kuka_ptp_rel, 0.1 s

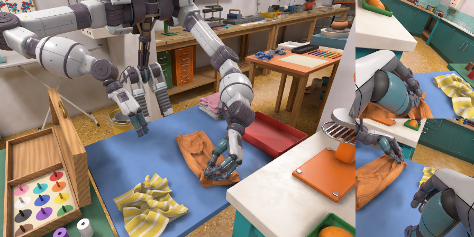R joints 100 83 -100 124 44 -43 72, 601 -359 114, 3 22 -98, 99 -11 1, 40, tips 21 27 153, 30 88 154, 6 88 154. L joints 79 4 -66 48 92 -28 20, 892 -248 43, -18 -79 -59, -98 21 1, 0, tips 20 -55 151, 32 -66 154, 6 -67 153. Torso joints 486. Base. Camera 1302 -621 585, -73 46 -51, 55 83 -5

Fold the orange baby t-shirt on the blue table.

; hold
